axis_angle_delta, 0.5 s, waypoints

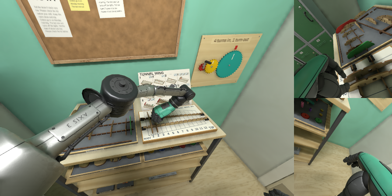R 301 -432 791, 0 0 -100, 100 0 0, 96, tips 15 -12 123, 21 106 124, 4 106 125, -13 107 122, -28 104 102. L 509 81 953, -2 15 -99, 50 -85 -14, 4, tips 15 -33 124, 16 -60 125, 7 -44 74, -10 -40 66, -21 -39 59. Base. Head 15 30. Camera 118 24 1374, 79 23 -56, 27 -96 -2

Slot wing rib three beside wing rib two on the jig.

right position: 0.0 0.0 0.0; rotation: 0.51 0.85 0.10 0.3; thumb: 0.0 0.0 0.0; index: 0.0 0.0 0.0; ring: 0.0 0.0 0.0
left position: 0.1 0.0 0.4; rotation: 0.01 0.98 0.22 0.1; gripper: 0.4; thumb: 0.0 0.0 0.0; index: 0.0 0.0 0.0; middle: 0.0 0.0 0.0; little: 0.0 0.0 0.0
base: 0.0 -0.1 0.0
